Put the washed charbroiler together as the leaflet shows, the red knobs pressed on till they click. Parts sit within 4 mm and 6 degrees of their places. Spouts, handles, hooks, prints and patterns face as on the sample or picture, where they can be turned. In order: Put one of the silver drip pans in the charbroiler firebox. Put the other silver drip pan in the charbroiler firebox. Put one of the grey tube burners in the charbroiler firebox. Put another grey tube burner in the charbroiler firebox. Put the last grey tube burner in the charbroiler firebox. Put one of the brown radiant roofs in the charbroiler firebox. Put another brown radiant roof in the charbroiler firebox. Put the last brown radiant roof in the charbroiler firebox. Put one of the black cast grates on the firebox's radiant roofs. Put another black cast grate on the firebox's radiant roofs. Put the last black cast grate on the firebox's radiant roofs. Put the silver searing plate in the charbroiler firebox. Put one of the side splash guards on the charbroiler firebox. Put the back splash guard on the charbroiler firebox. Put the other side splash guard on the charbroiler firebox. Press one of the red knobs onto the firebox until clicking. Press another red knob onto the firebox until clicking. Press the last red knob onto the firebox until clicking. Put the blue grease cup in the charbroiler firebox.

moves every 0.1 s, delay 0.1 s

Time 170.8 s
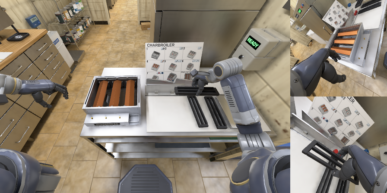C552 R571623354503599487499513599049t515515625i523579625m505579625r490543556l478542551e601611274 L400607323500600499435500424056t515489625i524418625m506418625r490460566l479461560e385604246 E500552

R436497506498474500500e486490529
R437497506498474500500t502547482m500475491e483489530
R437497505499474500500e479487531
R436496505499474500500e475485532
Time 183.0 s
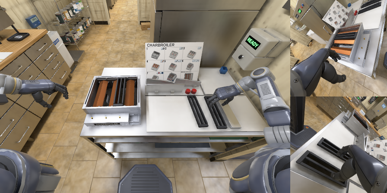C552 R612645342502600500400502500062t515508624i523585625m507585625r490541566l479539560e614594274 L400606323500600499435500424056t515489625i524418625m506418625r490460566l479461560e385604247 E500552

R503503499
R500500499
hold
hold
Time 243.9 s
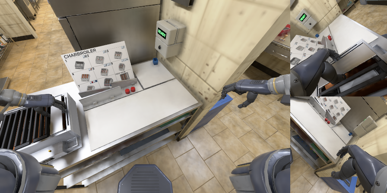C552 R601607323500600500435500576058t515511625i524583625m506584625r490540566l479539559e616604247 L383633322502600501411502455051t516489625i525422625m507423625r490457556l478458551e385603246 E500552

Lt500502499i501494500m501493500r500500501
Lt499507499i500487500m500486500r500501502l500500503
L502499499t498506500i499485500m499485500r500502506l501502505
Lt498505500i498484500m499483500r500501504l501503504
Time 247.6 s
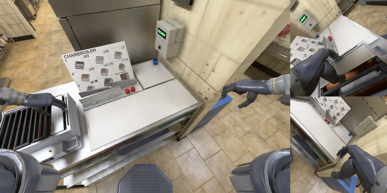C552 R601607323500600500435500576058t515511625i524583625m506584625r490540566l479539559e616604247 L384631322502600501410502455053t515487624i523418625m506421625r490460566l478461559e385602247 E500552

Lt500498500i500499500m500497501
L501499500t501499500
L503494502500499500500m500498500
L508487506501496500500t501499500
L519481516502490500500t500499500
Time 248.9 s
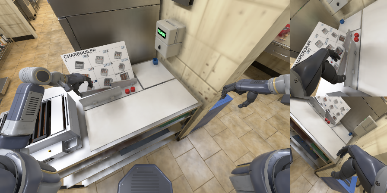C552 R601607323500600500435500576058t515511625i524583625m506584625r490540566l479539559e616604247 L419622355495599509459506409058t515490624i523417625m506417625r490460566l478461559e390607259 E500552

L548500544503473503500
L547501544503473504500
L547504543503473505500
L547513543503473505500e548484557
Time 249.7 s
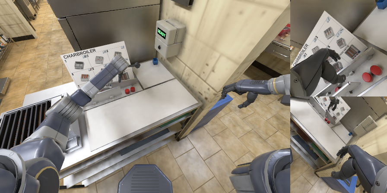C552 R601607322500600500435500576058t515511625i524583625m506584625r490540566l479539559e615604246 L458633392479598505532512406058t515490624i523417625m506417625r490460566l478461559e422598303 E500552

L507512507501494501500
L499505501
L498501499
hold
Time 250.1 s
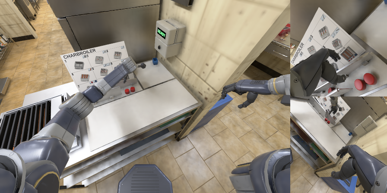C552 R601607322500600500435500576058t515511625i524583625m506584625r490540566l479539559e615605246 L461637396477597504540513409058t515490624i523417625m506417625r490460566l478461559e433597307 E500552

hold
hold
hold
hold
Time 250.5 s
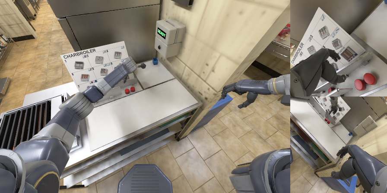C552 R601607322500600500435500576058t515511625i524583625m506584625r490540566l479539559e615605246 L461638396477597504540513409058t515490624i523417625m506417625r490460566l478461559e433597307 E500552

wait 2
L498500499
L497500499
L497500499
hold
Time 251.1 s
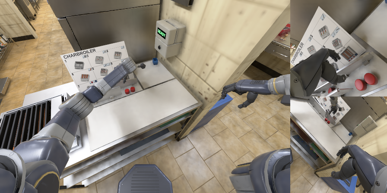C552 R601607322500600500435500576058t515511625i524583625m506584625r490540566l479539559e615605246 L461638396477597504540513409058t515490624i523417625m506417625r490460566l478461559e433597307 E500552

L499500499
hold
Lt500496500i500503500m500503500
Lt500488500i500512500m500512500
Lt500488500i500512500m500512500
Lt500490500i500510500m500510500
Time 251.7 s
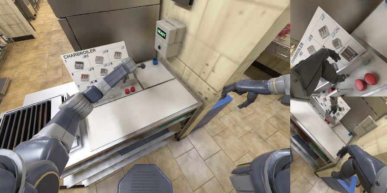C552 R601607322500600500435500576058t515511625i524583625m506584625r490540566l479539559e615605246 L461638396477597504540513409049t515485624i523421625m506421626r490460566l478461559e433597307 E500552

Lt501488498i500506499m500506498r500500499
Lt500501500i500502500m500503500r500500501
Lt500492498i500505499m500505499r499500500
Lt502474491i499515496m499514495r500500498l501500498
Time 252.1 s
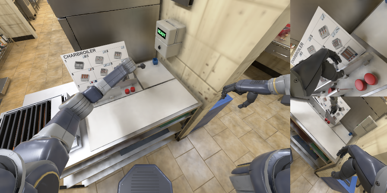C552 R601607322500600500435500576058t515511625i524583625m506584625r490540566l479539559e615605246 L461638396477597504540513409026t516473624i523432625m506432624r490460565l478461559e433597307 E500552

Lt500496500i500502500m500502500r500500499l501500500
Lt499510503i501494502m500494502r500500501
hold
Li500496501l500500501
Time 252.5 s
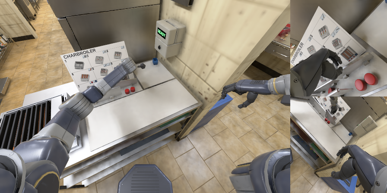C552 R601607322500600500435500576058t515511625i524583625m506584625r490540566l479539559e615605246 L461638396477597504540513409015t515466623i523436625m506436624r490460565l479461559e433597307 E500552

hold
L499502499
L500506500
L500510501501499500500
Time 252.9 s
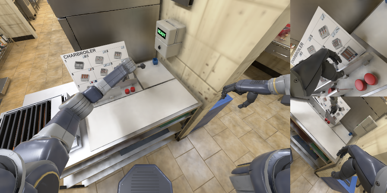C552 R601607322500600500435500576058t515511625i524583625m506584625r490540566l479539559e615605246 L461638396477597504540513409027t515474624i523432626m506432625r490460566l479461560e433597307 E500552

L499513501
L499515500
L499515499
L499513498
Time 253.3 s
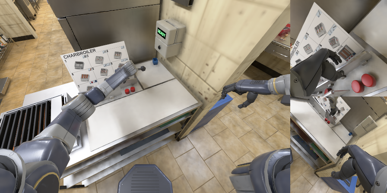C552 R601607322500600500435500576058t515511625i524583625m506584625r490540566l479539559e615605246 L461644397477597505541514410027t515474624i523432626m506432625r490460566l479461560e435599307 E500552

L499509498
L499504499
L499501499
hold
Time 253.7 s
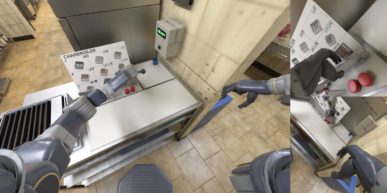C552 R601607322500600500435500576058t515511625i524583625m506584625r490540566l479539559e615605246 L461648396477597505541514410027t515474624i523432626m506432625r490460566l479461560e436600306 E500552

hold
Lt500496500i500504500m500503500
Lt500494500i500506500m500505500
Li500506500
Lt500495500i500506500m500505500
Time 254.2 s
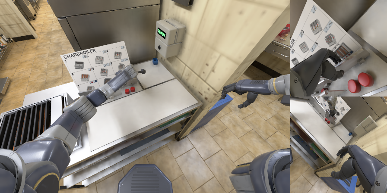C552 R601607322500600500435500576058t515511625i524583625m506584625r490540566l479539559e615605246 L461649396477597505541514410021t515471625i524436626m506435625r490460566l479461560e436600306 E500552

Lt500495500i500506500m500505500
Lt500495500i500506500m500505500
Lt500495500i500506500m500505500
Lt500495500i500506500m500505500
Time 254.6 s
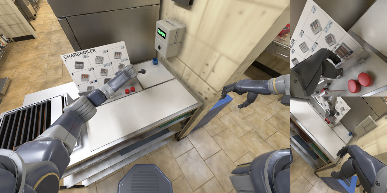C552 R601607322500600500435500576058t515511625i524583625m506584625r490540566l479539559e615605246 L461649396477597505541514410008t515465625i524443626m506441625r490460566l479461560e436600306 E500552

Lt500495500i500505499m500505500
Lt500500499i500503499m500505500
Lt501491497i499507498m500503499
Lt504470486i496516493m499511493r500500498l500500498
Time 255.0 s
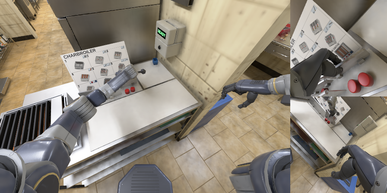C552 R601607322500600500435500576058t515511625i524583625m506584625r490540566l479539559e615605246 L461648396477597505541514410001t515463625i524447626m506447626r490460566l479461560e436600306 E500552

Lt507454472i493524488m498519487r500500497
Lt509449464i490526485m498521485r500500497l501500497
Lm498520486r500500497
Lt508451465i491527484r500500497l501499497
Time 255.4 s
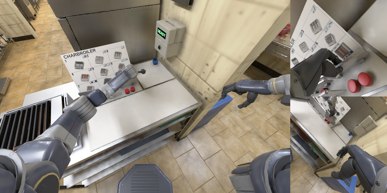C552 R601607322500600500435500576058t515511625i524583625m506584625r490540566l479539559e615605246 L461649396477597505541514410000t515460624i525449626m506449624r490460563l479461557e436600306 E500552

Lr500500497
Lr500500497l500500498
Lr500499497l500500498
hold
Lr500499498l500499498
hold
L499498499
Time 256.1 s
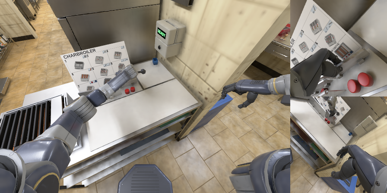C552 R601607322500600500435500576058t515511625i524583625m506584625r490540566l479539559e615605246 L461649396477597505541514410000t515460624i524449626m506449624r490459557l478459552e436600306 E500552

Lr500499499l500499499
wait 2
L499495499t509451465r499499499
L499489499
L499476498500501500500
L500462497500503500500e491487506
